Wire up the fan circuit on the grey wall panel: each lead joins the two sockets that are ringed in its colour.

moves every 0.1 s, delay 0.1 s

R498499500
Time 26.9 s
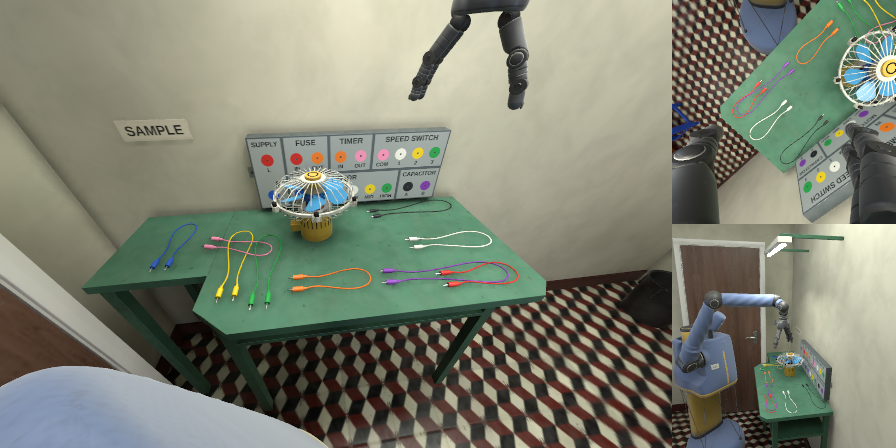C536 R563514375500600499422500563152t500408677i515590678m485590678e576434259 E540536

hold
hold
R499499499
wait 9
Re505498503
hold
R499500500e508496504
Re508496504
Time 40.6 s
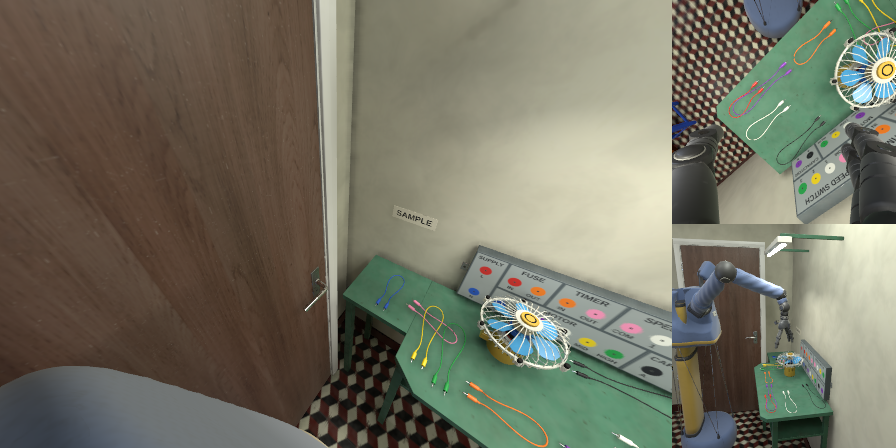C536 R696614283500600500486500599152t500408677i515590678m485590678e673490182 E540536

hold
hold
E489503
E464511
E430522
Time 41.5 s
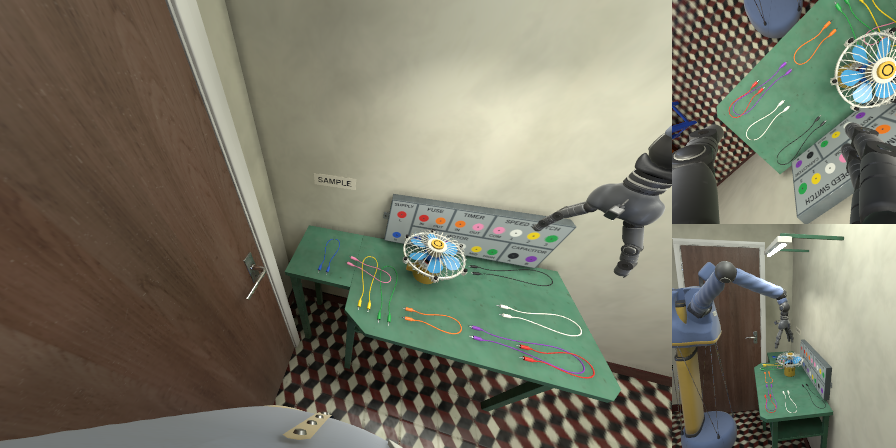C544 R653610362500600500444500583152t500408677i515590678m485590678e676486261 E514544

E394533
E428523
hold
hold
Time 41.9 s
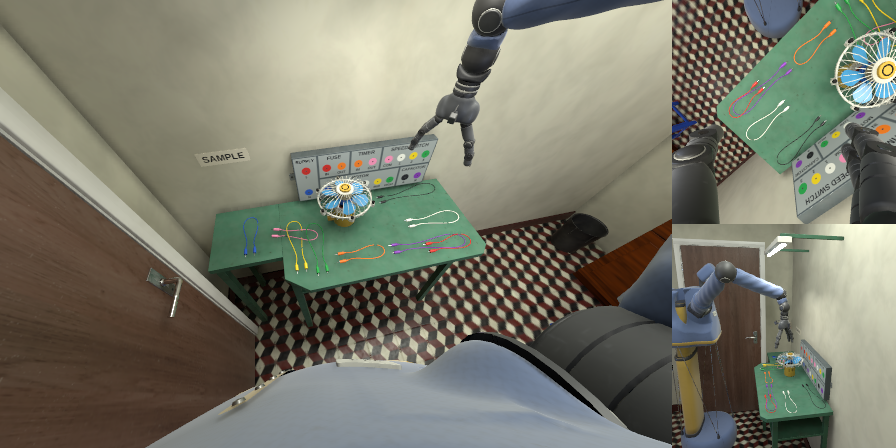C552 R583607413500600500415500552152t500408677i515590678m485590678e646483331 E489552

hold
hold
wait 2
R498499499
R490503502500498500500e498511510
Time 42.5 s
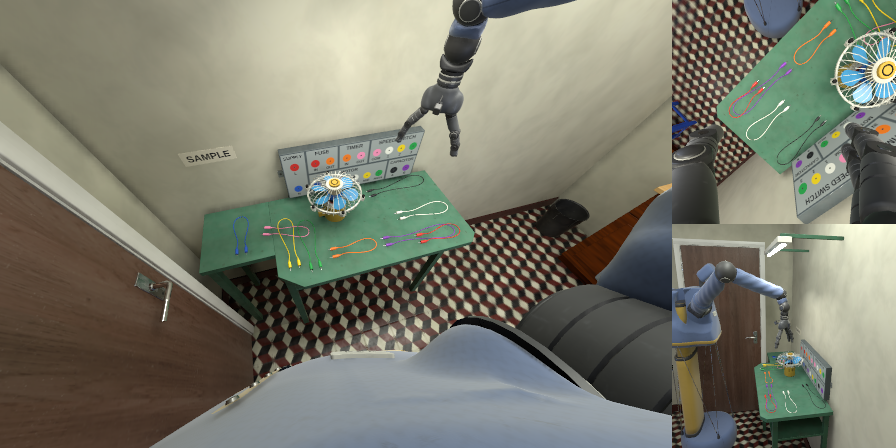C553 R577607416500600500413500549152t500408677i515590678m485590678e643483336 E488553

R480509506501495500500e493517518
R469516510501492499500e483516526
R460520514501489499500e478521532
R452523517502487500500e471521535
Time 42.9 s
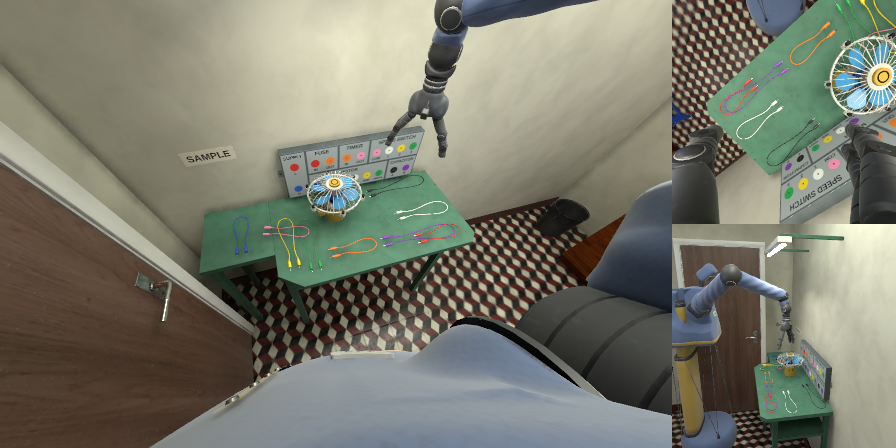C553 R564614421501600500408501539152t500408677i515590678m485590678e636489347 E488553

R448527518502486500500
R445528518502485500500
R445528518503485500500e453513534
R445527520503485500500e452513531
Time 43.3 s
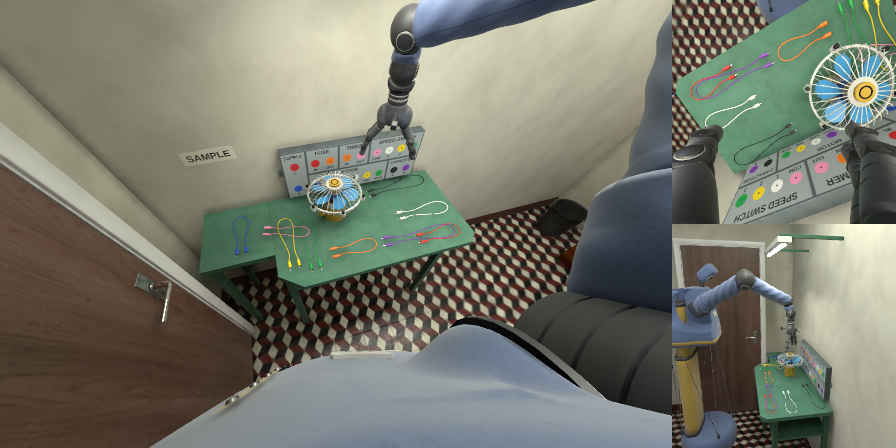C553 R545625428501600502402501521152t500408677i515590678m485590678e623493357 E488553

R445528520503485501500e451515529
R445528519503486501500
R446528519503486501500
R446528520504485501500e456530525
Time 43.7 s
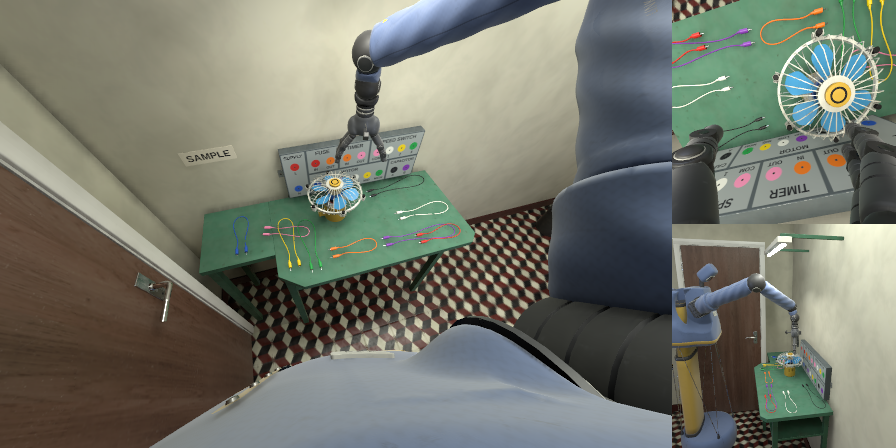C553 R522638436500600504400500500152t500408677i515590678m485590678e601499370 E488553

R445528520504485501500e463541524
R450526518504486501500e471551522
R456523516504488501500e475549518
R466517513503491501500e476533512
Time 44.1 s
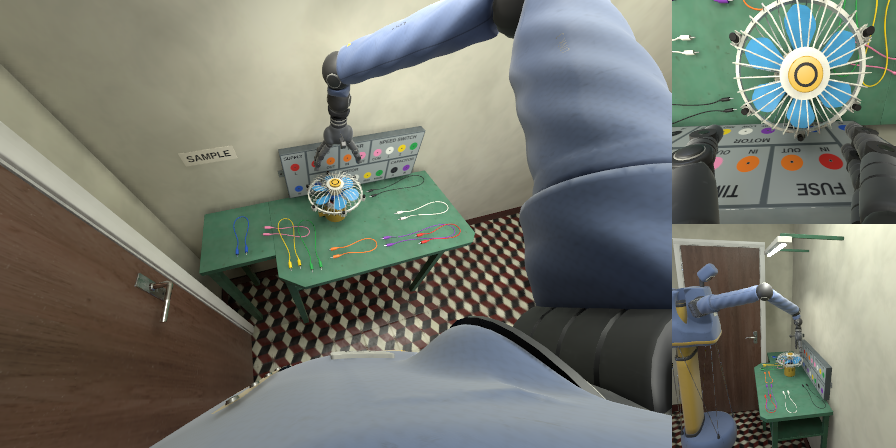C553 R498651445498600508403500477152t500408677i515590678m485590678e582519381 E488553

R474511509503493501500
R483506505502495501500
R490503502
R495501501501499500500
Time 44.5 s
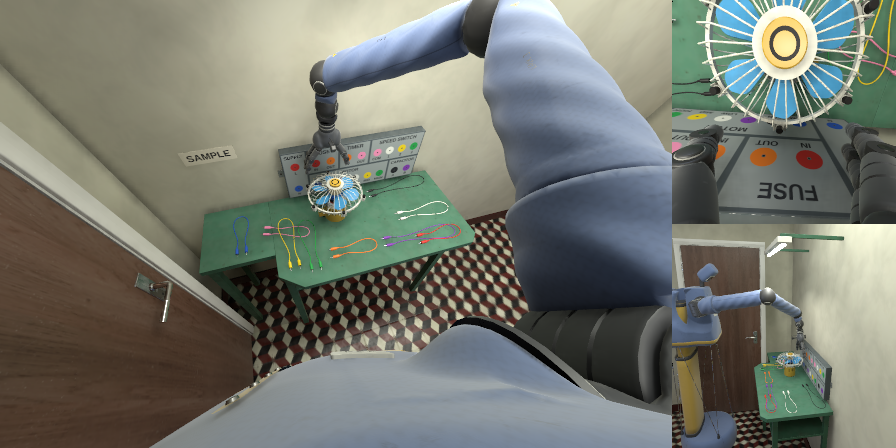C553 R490655448496599510405500470152t500408677i515590678m485590678e576522382 E488553

hold
hold
hold
hold
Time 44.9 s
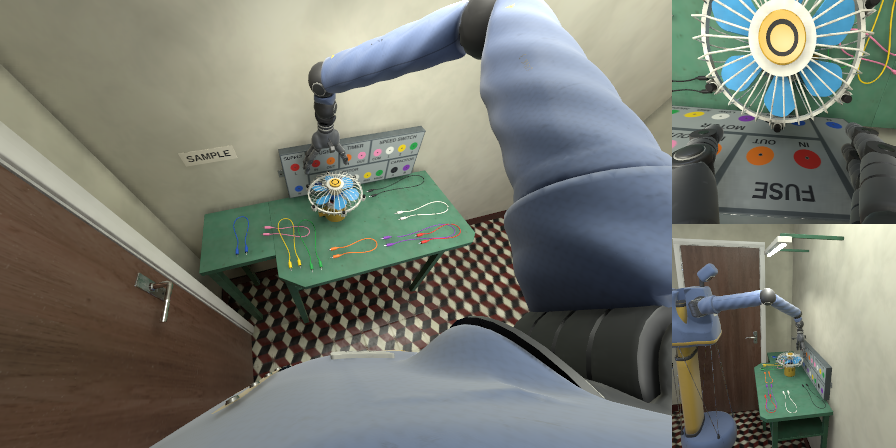C553 R489656448496599510405500469152t500408677i515590678m485590678e575523383 E488553

hold
R499497498
R499496497
hold
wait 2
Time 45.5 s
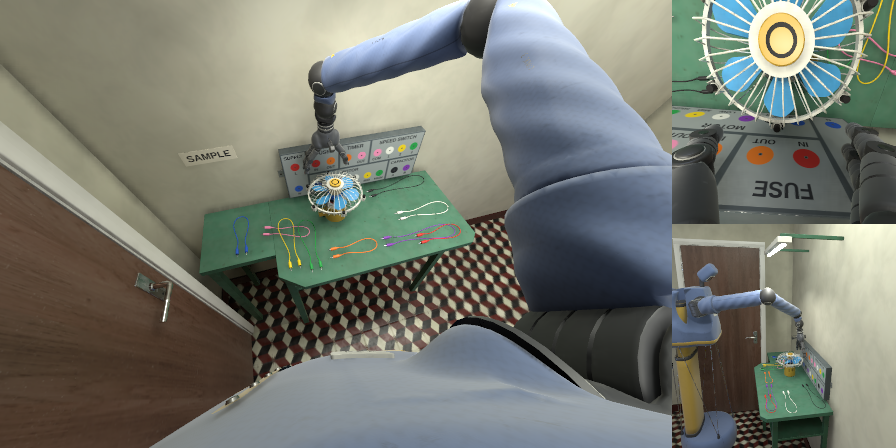C553 R489655448496599510405500469152t500408677i515590678m485590678e575523383 E488553

R499506500
R499512501
R500516501
R500516500
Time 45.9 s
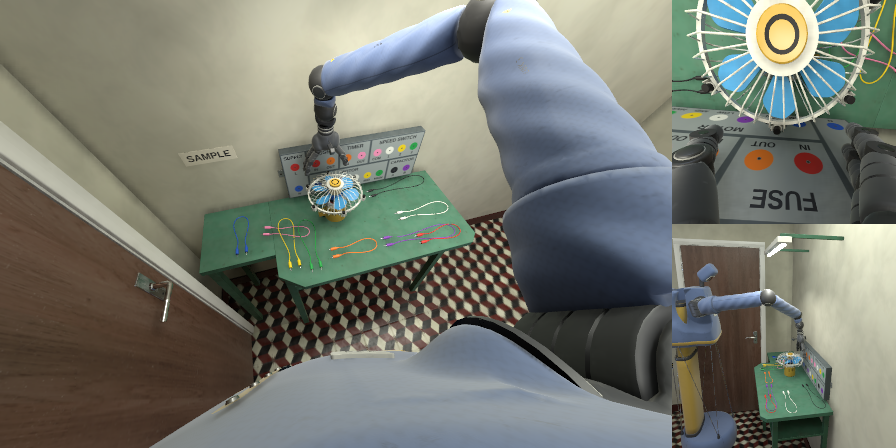C553 R489659449496599510405500469152t500408677i515590678m485590678e574525383 E488553

R500516499
R499515499
R499514499
R499514498e494510502
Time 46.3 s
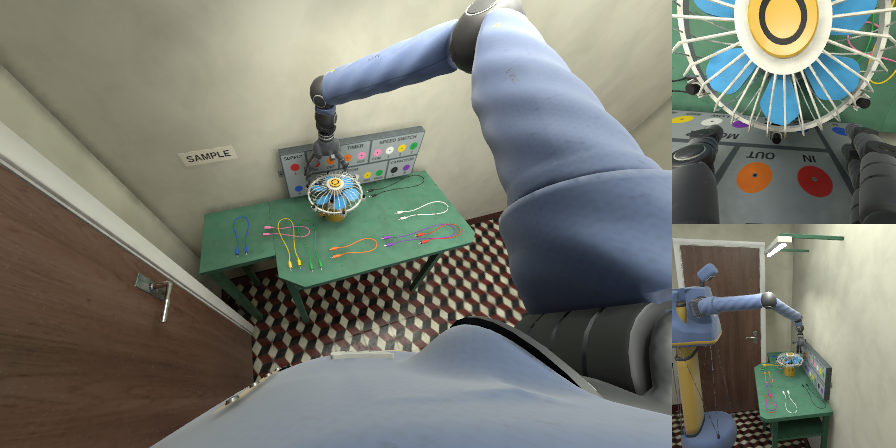C553 R489666449496599510405500469152t500408677i515590678m485590678e573530384 E488553

R499510499
R500505498
R502502493
R504499487
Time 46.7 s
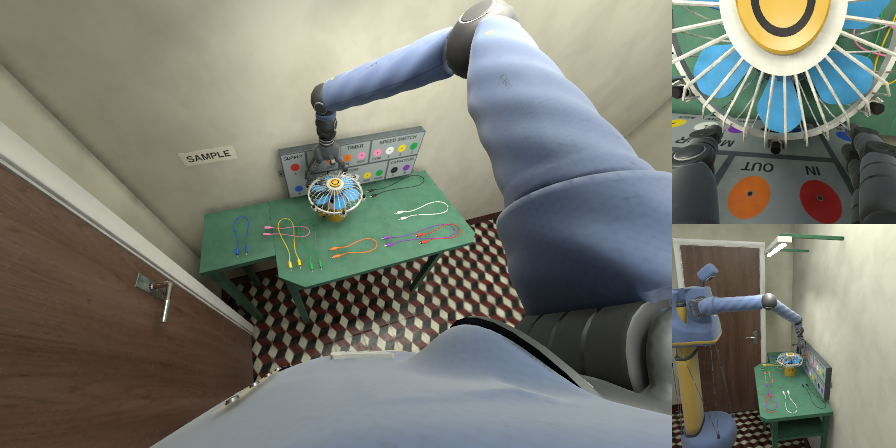C553 R490671448497599510405500469152t500408677i515590678m485590678e573532384 E488553

R505498484
R506498485
R506499484
R506499483
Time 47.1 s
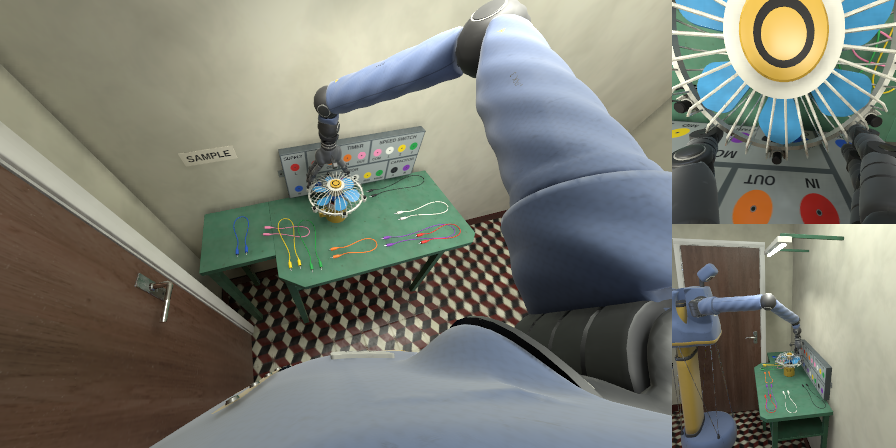C553 R492671443496599511405500469152t500408677i515591678m485590678e577532384 E488553

R507500482
R507500483
R506499483i500498501e509498498
R506500483
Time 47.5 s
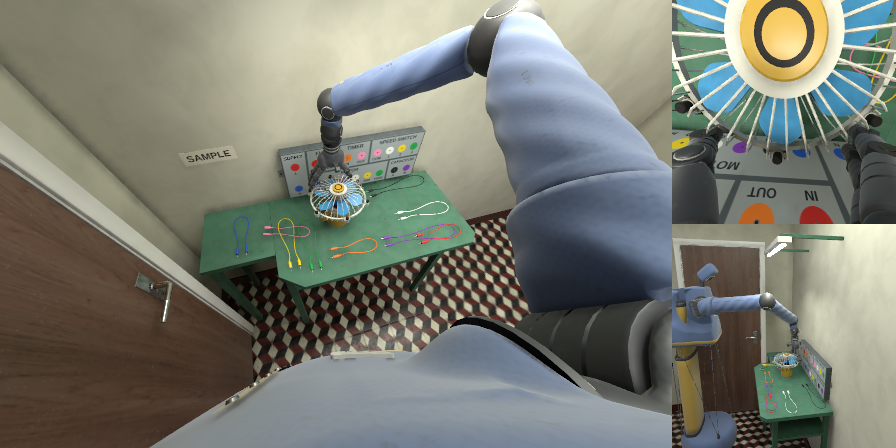C553 R495671437496599511405500469152t500408677i515591678m485590678e582531383 E488553

R506499483
R507500483
R507500482
R507500482i500497501
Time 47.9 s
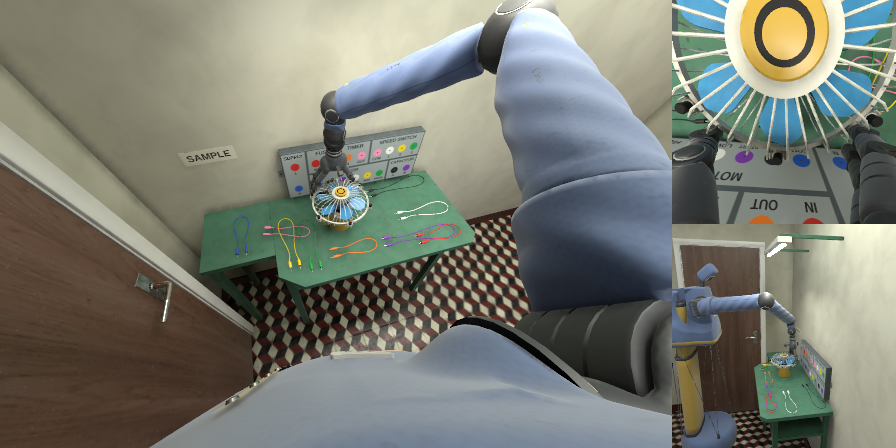C553 R498670430496599511405500469152t500408676i515592678m485590678e587529382 E488553

R507501483
R507501482i500496501
R507501482
R506501483e508500498
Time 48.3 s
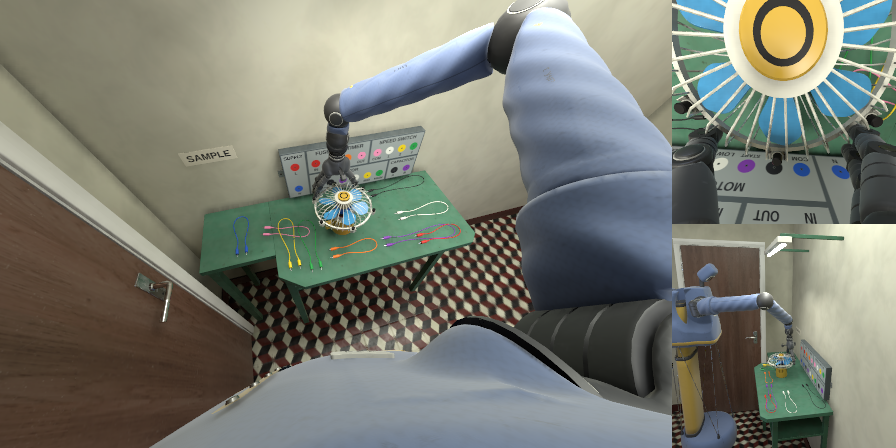C553 R501671424496599510405500469152t500408676i515590678m485590678e592529381 E488553

R505499487
R503498491
R499494500i500497502
R494487509
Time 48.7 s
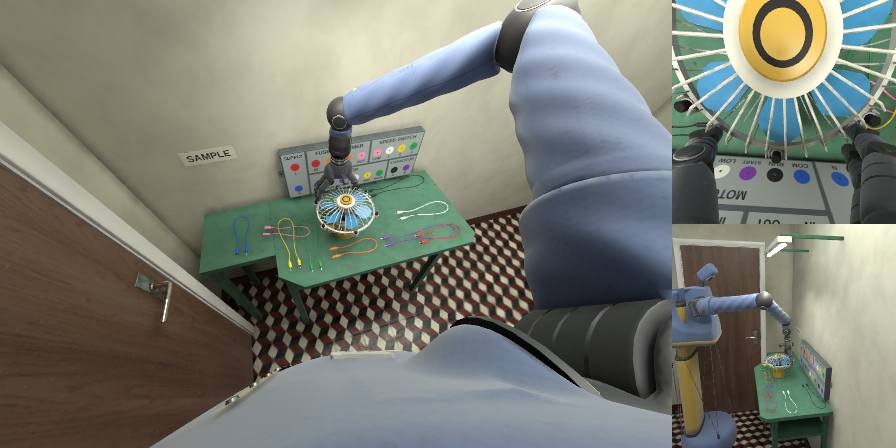C553 R502670422496599510405500469152t500408676i515590678m485590678e593528380 E488553

R493477511i500499501
R494469509i500502499
R496467506e499483497
R497471505e499484497
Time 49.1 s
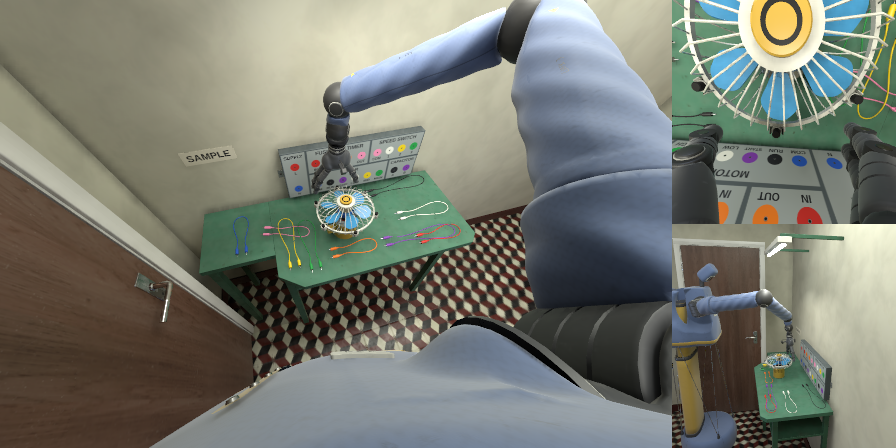C553 R500659426496599511405500469152t500408677i515590678m485590678e592522379 E488553

R497480502e497492499
R498488501e497496500
R499495500
hold
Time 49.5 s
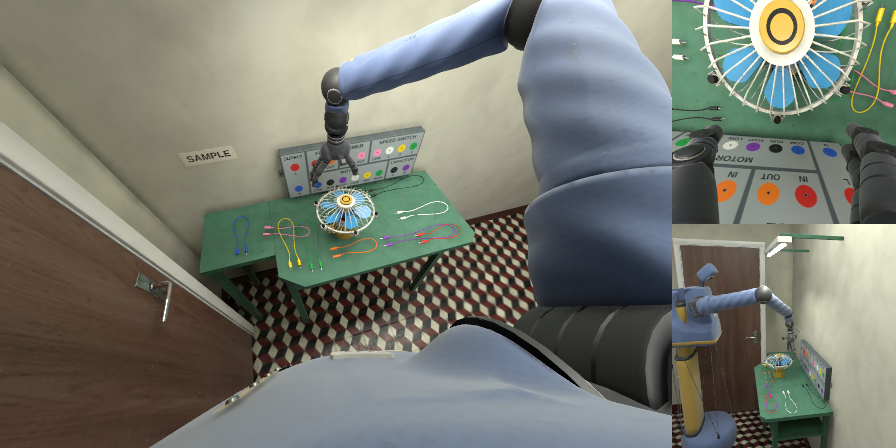C553 R499654427496599510405500469152t500408677i515590678m485590678e592519379 E488553

hold
R499498498
Rt500504500i500496500m500496500
R500498498500499500500t500512500i500488500m500488500
Rt500512500i500488500m500489500
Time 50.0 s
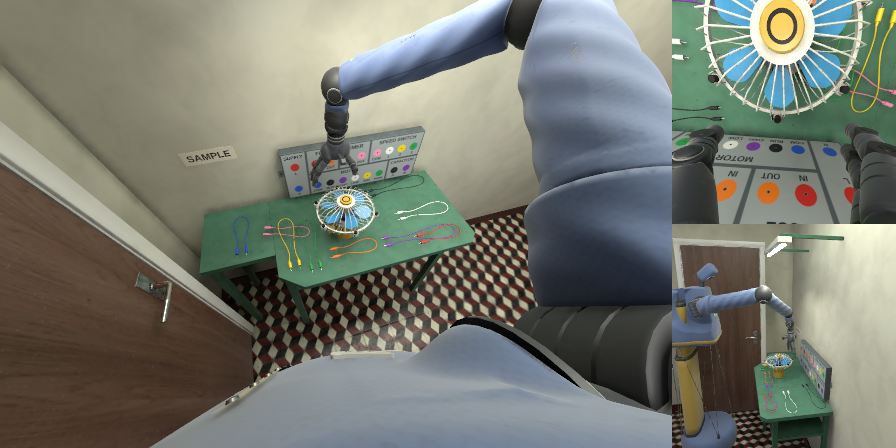C553 R499653427496599510405500469152t500411677i515587678m485587679e591518379 E488553

R500499498500499500500t500510499i500489499m500490499
R500499498500498500500t500507500i500489500m500490500
R500499498500498500500t500506500i500489500m500489500
R500498498500498501500t500506500i500488500m500488500
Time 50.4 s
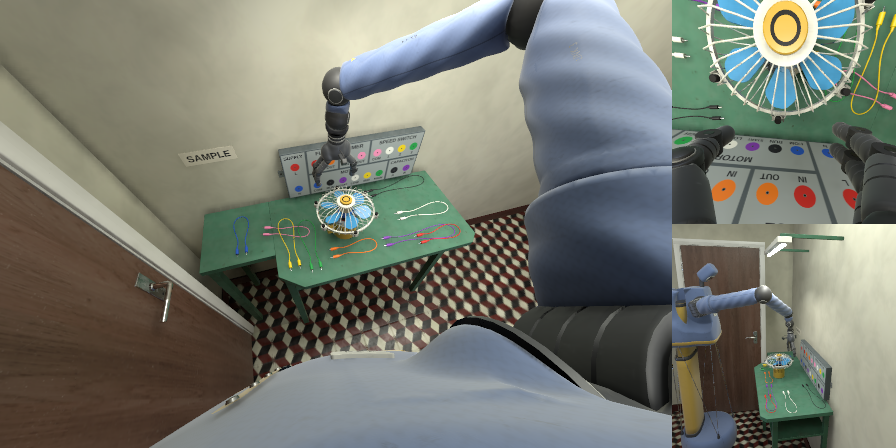C553 R500654427496599510406500467125t500425677i515571678m485572678e592518379 E488553

R500498498499498501500t500507500i500489500m500489500
R501499498t500507500i500488500m500489500
R500499498500498500500t500508500i500488500m500488500
R500499498500498500500t500509500i500488500m500488500
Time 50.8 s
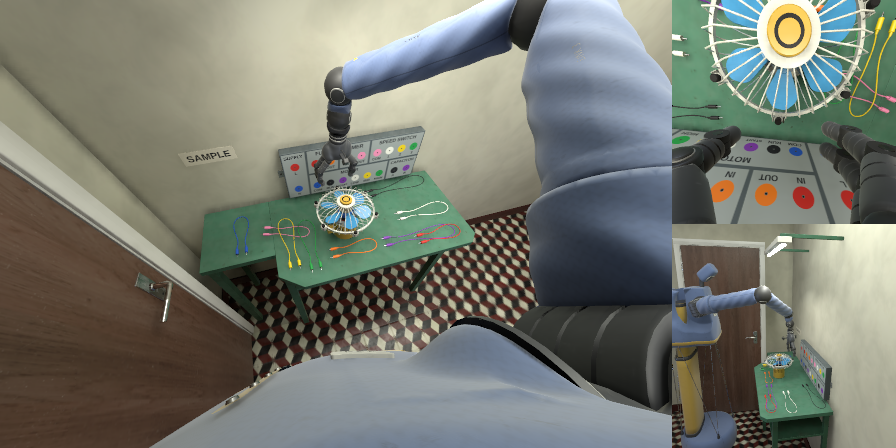C553 R500654427495599509407498464102t500433677i515557678m485558678e593518378 E488553

R500498498500498500500t500509499i500488494m500488496
Rt500509500i500488489m500488491
R500499497500498500500t500509500i500487484m500487484
R501499497499498500500t500510500i500489488m500489486
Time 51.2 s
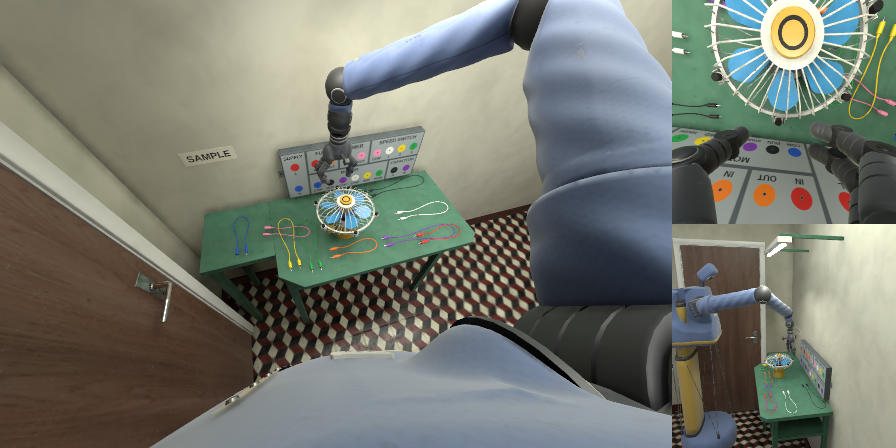C553 R500654426495599509408498462074t500444677i515540670m485541672e594518378 E488553

R501499498499498500500t500512492i500490493m500490491
Rt500512487i500491498m500490497
R500498498500498500500t500512484i500494499m500489499
R500498497500498500500t500511489i500495500m500495500
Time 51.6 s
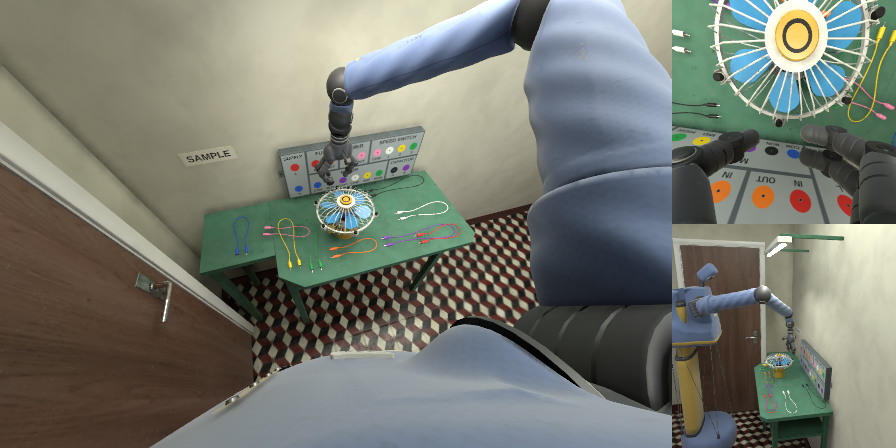C553 R501654426494600508409498459045t500460667i515527660m485527660e594518378 E488553

R501499497500498501500t500509495i500495500m500496500
R501499498499498501500t500506499
R501499498499498500500t500505500m500498500
R501499498500498500500t500506500
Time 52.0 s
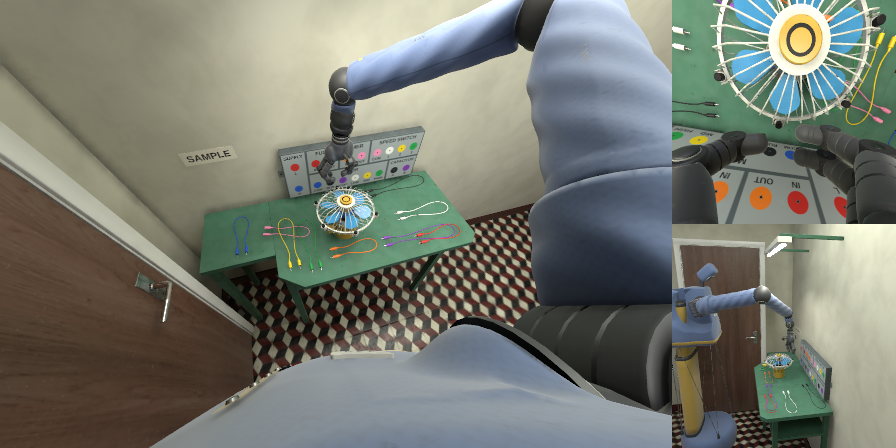C553 R501654425493600506410496456029t500471659i515522660m485522660e596519378 E488553

R501499497500497500500t500503499i500499499
R502498497499497500500t500506497i500496498m500496498
R502498497499497500500t500501500i500499500m500499500
R502499498499496500500t500504499i500497499m500497499
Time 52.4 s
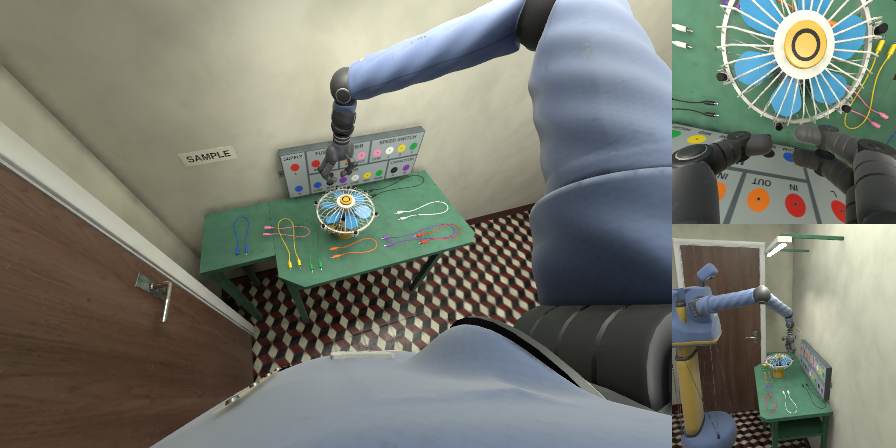C553 R502654425493600505412496453020t500477657i515519659m485520659e597518377 E488553

R502499497499496501500t500500501i500502501m500502501
R502499497500497501500t500500501
R502499497500497500500m500502501
R502499497499497500500
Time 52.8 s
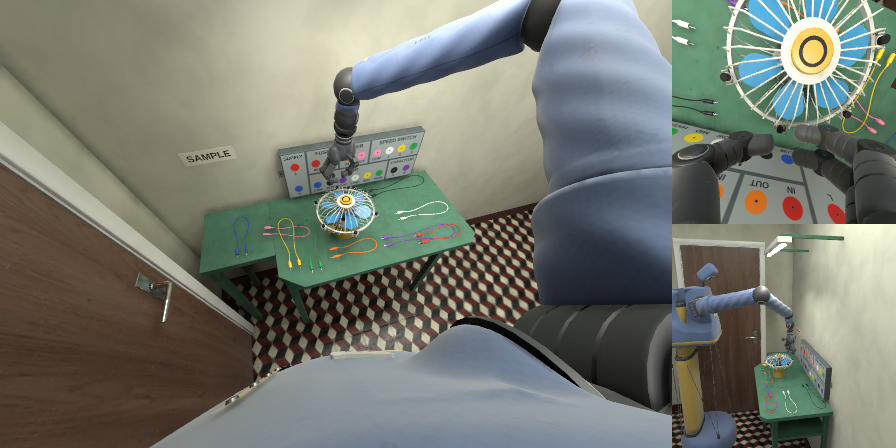C553 R504654424492600504415495448021t500477658i515520660m485521660e598518377 E488553

R501499497499496500500
R502499497499496500500
R502499498500497500500
R502499498500497501500
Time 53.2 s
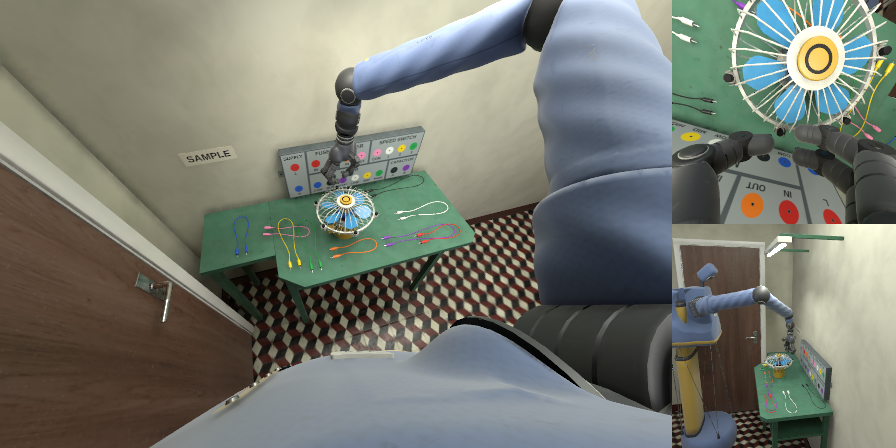C553 R505654423491600502418494444021t500477658i515521660m485521660e599518377 E488553

hold
hold
hold
R501499498499499499500
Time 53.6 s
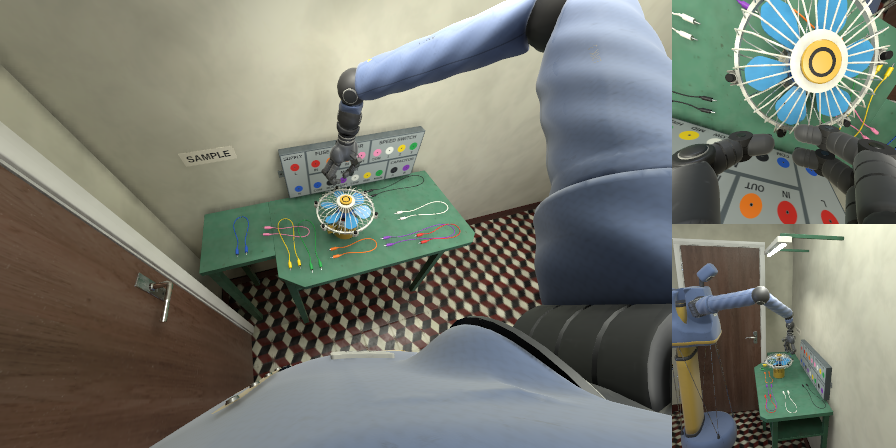C553 R505655423490600502419493442021t500477658i515521660m485521660e600519376 E488553

R503499497499497500500
R503499497499497500500
R503499498499497500500
R502499498500497500500
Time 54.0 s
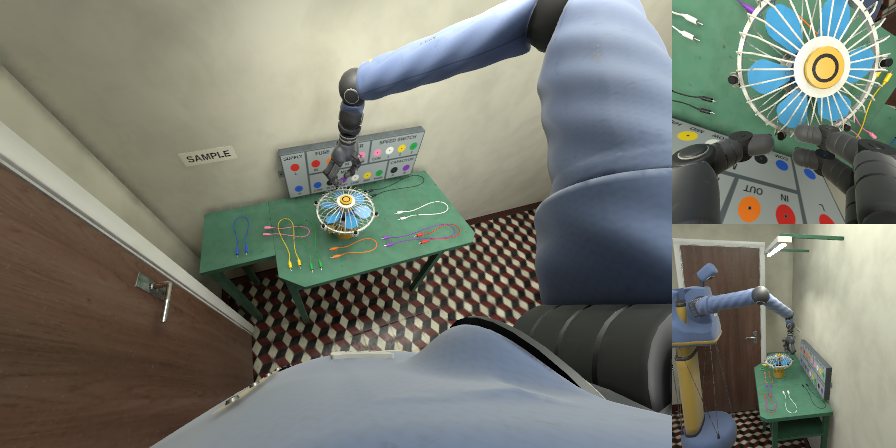C553 R507655423491600500421492439021t500477658i515521660m485521660e601519376 E488553

R502499498500496500500e505507500
R502499497499496500500e507510500
R504500497499496501500e507512500
R513502496497492501500e512510498
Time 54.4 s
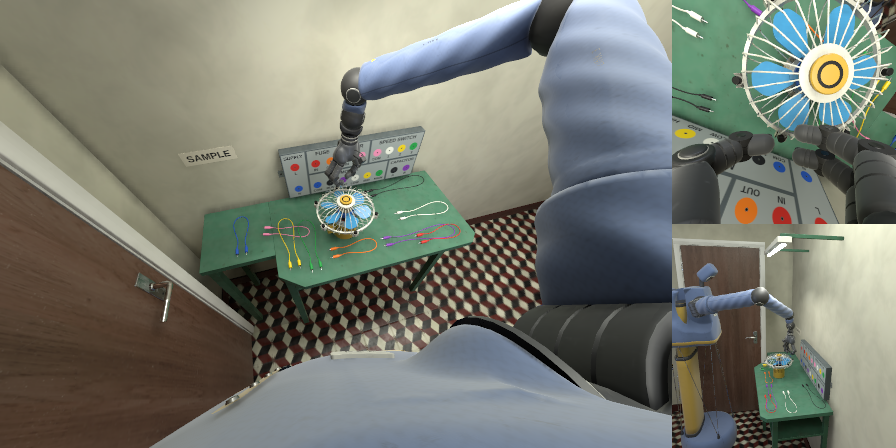C553 R508655422490599499424491435021t500477658i515521660m485521660e603520376 E488553

R523504496496487502500e515507496
R527505496496485502500
R528505496496486502500e517511495
R529505496498489501500e521516494
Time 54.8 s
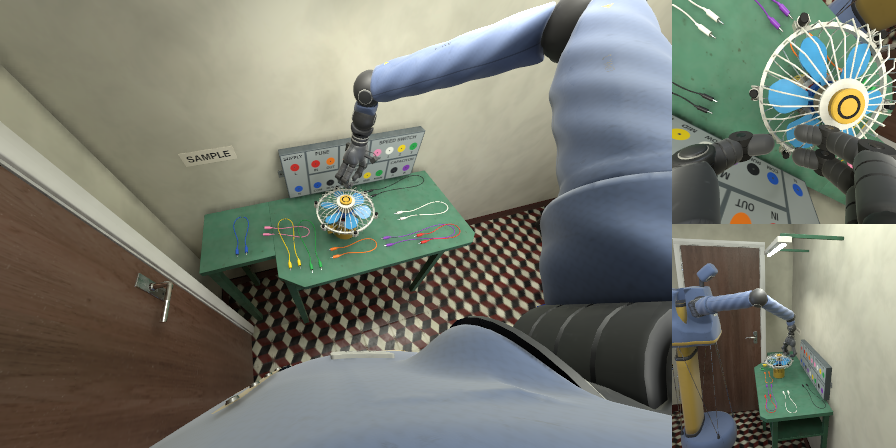C553 R517657421488599491438486423021t500477658i515521660m485521660e609522374 E488553

R529504495499492500500e524514492
R529503494500493500500e522506491
R529503492501494500500e519503491
R528503490501494499500e521505490
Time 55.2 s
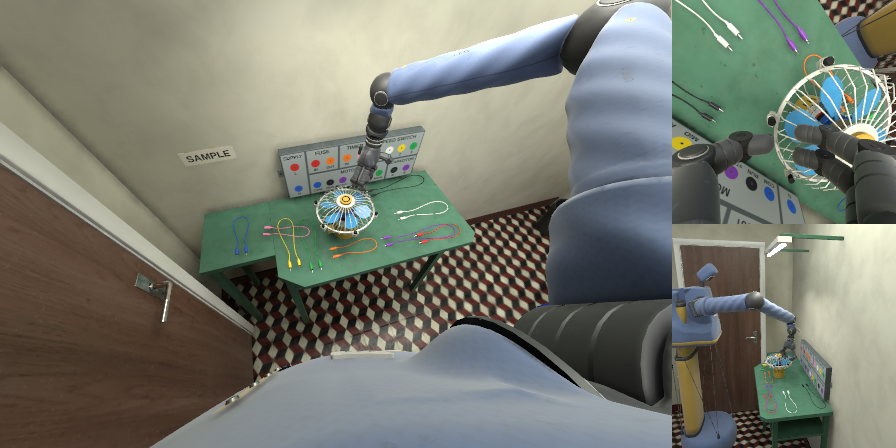C553 R530659420488599489448484416021t500477658i515521660m485521660e619526370 E488553

R528503488501494499500e527516488
R528505488502494499500
R528507487501495499500
R526508488501497499500
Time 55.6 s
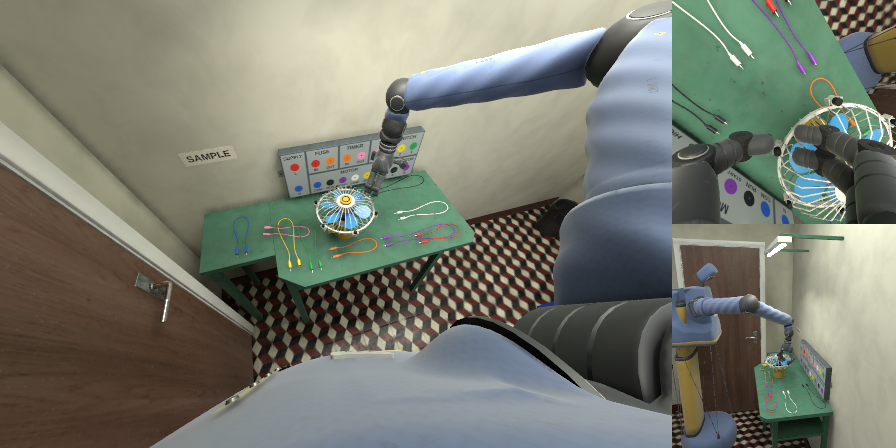C553 R544662415490599490456487411021t500477658i515521660m485521660e632530364 E488553

R525509489501497498500
R523512494501496498500
R519513502501494499500
R515515511501492499500
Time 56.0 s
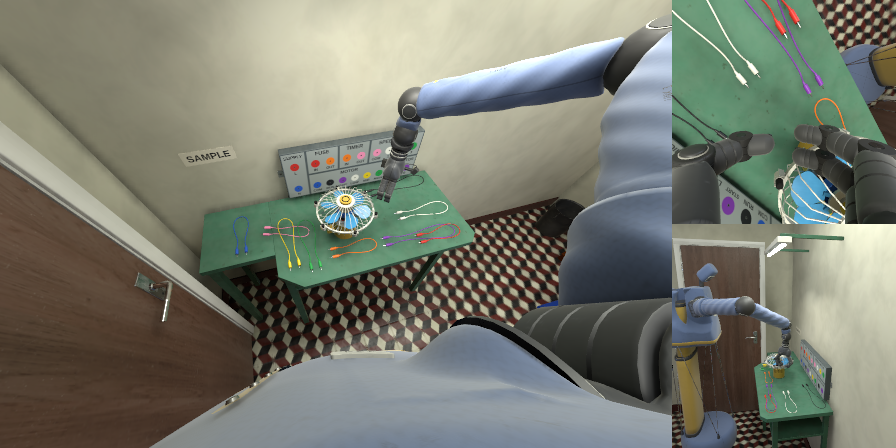C553 R554668413492599491462489408021t500477658i515521660m485521660e637533361 E488553

R512515518502491499500e498518504
R508516522503488500500
R506516522503485500500
R501515523503483499500
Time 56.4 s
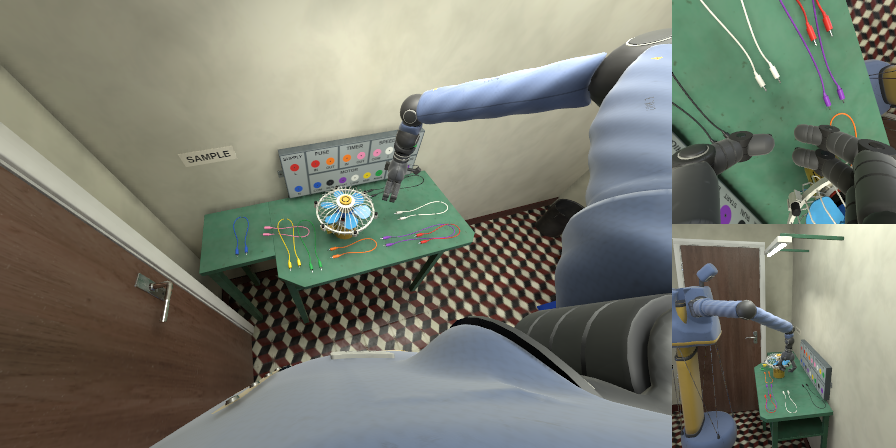C553 R558675421494599492476491403021t500477658i515521660m485521660e636538362 E488553

R499514524504482499500
R497516524504481499500
R497517524503482499500e480515513
R496517525503483500500e480521512
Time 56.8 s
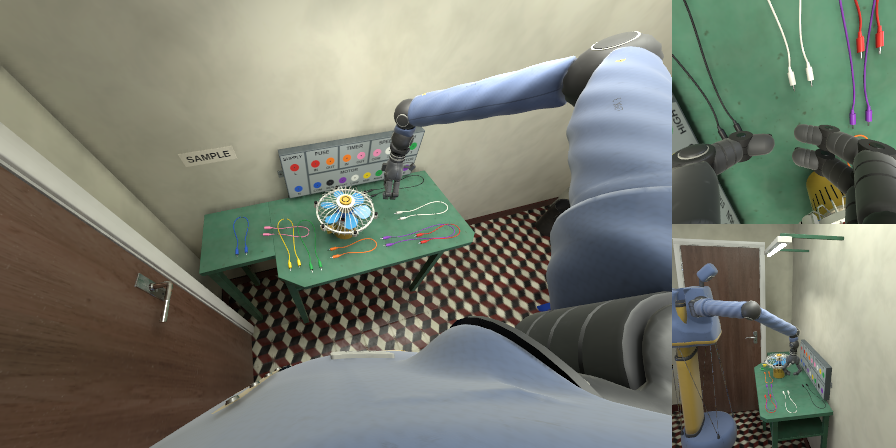C553 R558682432496600494503495400021t500477658i515521660m485521660e628540367 E488553

R496518525503485500500e482521511
R495517523503487500500e479514512
R494515521503488501500
R494514520502490501500
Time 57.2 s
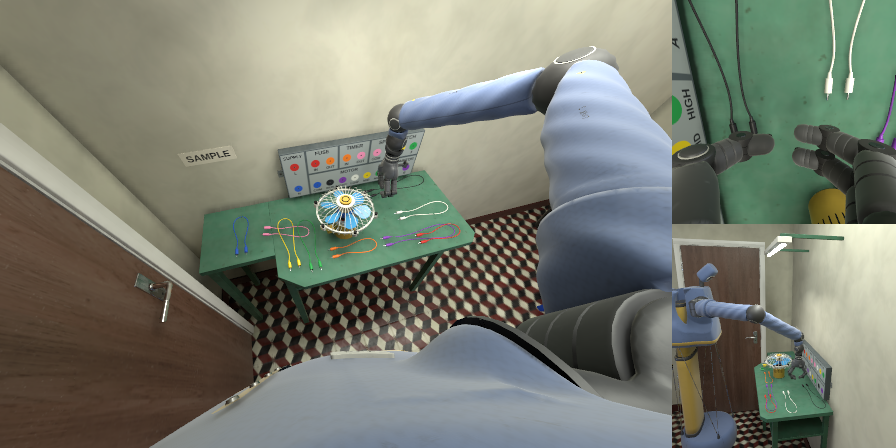C553 R556690443497600496524497403021t500477658i515521660m485521660e620546372 E488553

R495514519502491500500e481520509
R495511516502493500500e486522506
R496508512501495500500e488519504
R497507510501496500500e487515505
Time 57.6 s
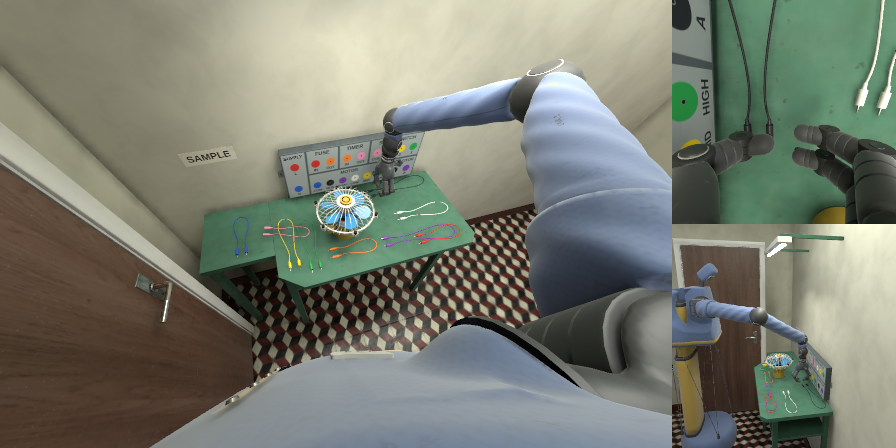C553 R554696451496600497537499407021t500477658i515521660m485521660e612553375 E488553

R497505509501497500500e487510504
R497504505501498500500e489508504
R498503503e492507502
R498500503501499500500e493505502
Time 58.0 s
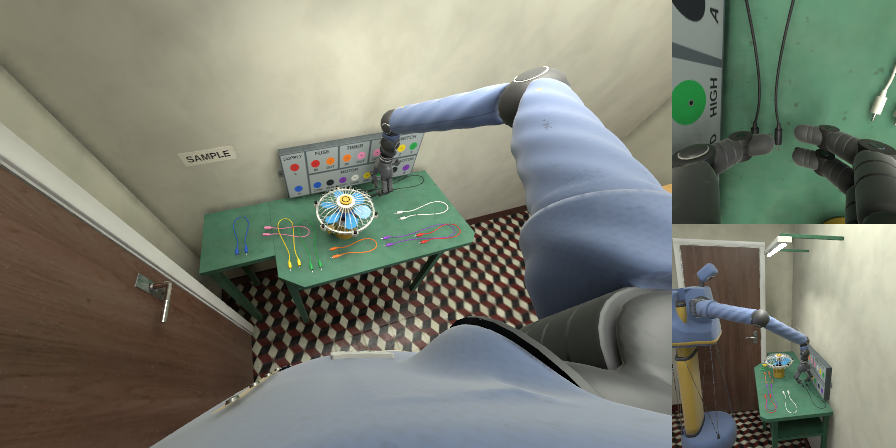C553 R553699455496600498540500408021t500477658i515521660m485521660e609556377 E488553

R499500502e492505504
hold
hold
hold
R500509498505500502500
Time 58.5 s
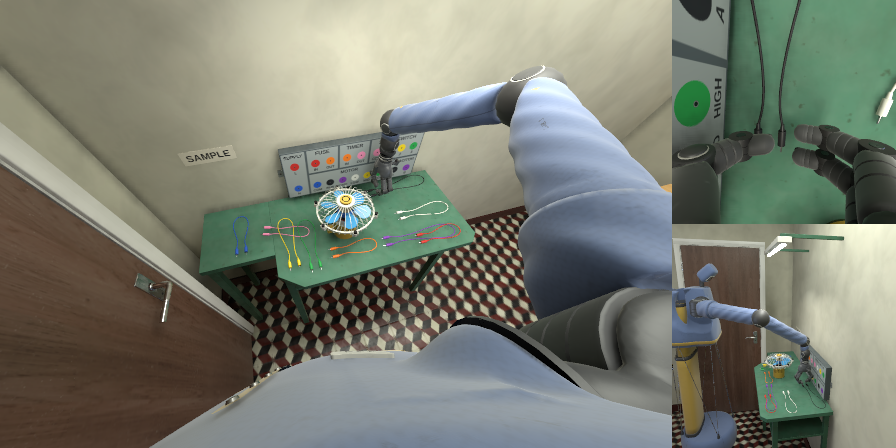C553 R553699455496600498540500409021t500477658i515521660m485521660e608555377 E488553

R500519498509500504500
R501521497508500504500
R501516497
R501510494498500499500
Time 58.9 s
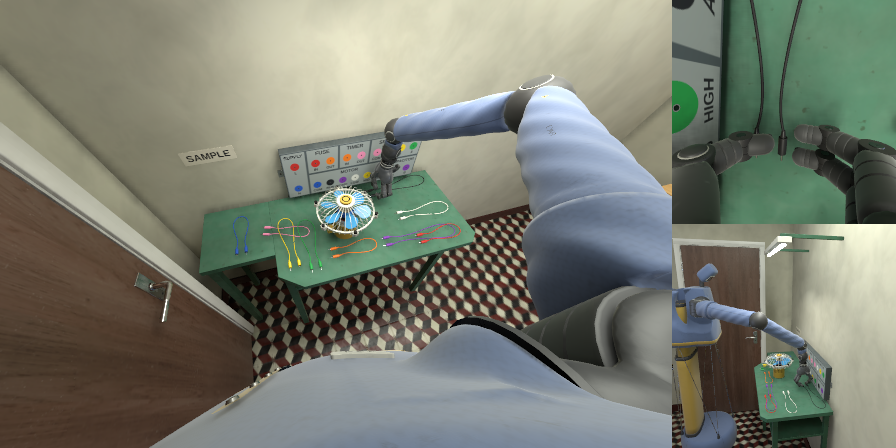C553 R553706456492599506540509409021t500477658i515521660m485521660e614559375 E488553

R501505492494500497500
R501502492494500497500
R502501493495501498500
R501499495497500499500
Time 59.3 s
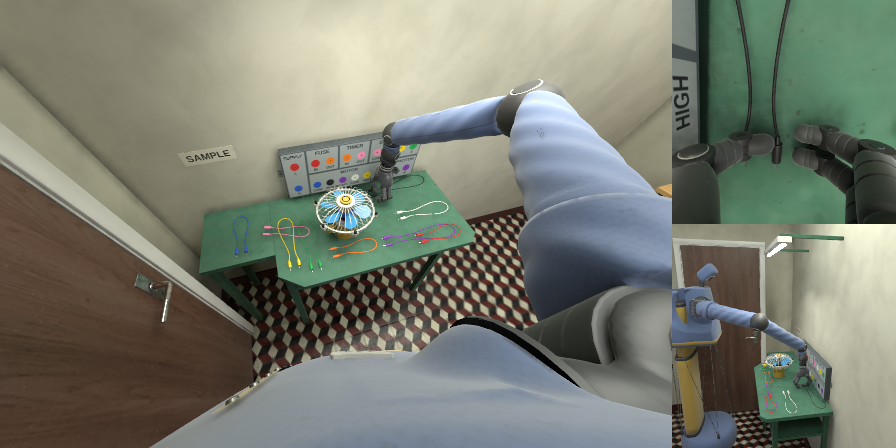C553 R554710453495600501540503409021t500477658i515521660m485521660e610561376 E488553

R500498497
hold
hold
hold
